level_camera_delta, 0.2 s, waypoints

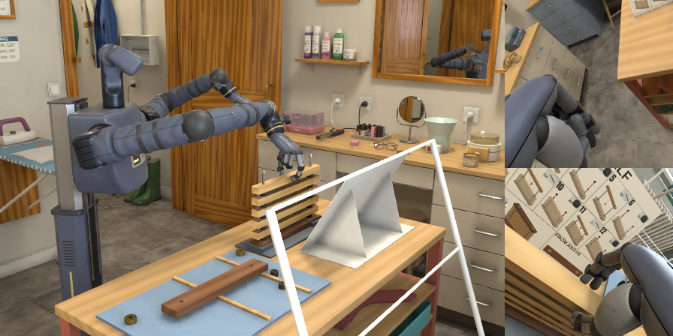R 117 480 1682, -9 99 -11, 78 0 -63, 36, tips 14 21 124, 23 72 126, 6 72 125, -10 42 59, -22 40 53. L -30 413 2177, 3 100 -1, -99 3 17, 0, tips 21 -44 80, 17 -47 124, 6 -44 74, -10 -40 66, -22 -39 60. Base. Camera 687, 0 26 97, 100 0 0

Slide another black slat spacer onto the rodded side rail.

R500500500500500500501t500500500i500501500m500501500r500500504l500499503 L500500500t500500500i499499500m500501501r500500500l500500500 B500500500
